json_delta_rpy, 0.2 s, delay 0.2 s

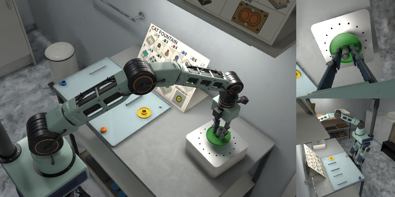R 627 -283 153, 0 0 -100, -13 -99 0, 29. Base. Camera -137 -694 1205, 46 52 -72, 74 -67 -1

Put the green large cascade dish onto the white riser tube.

{"arm": {"grip": 0.13}}
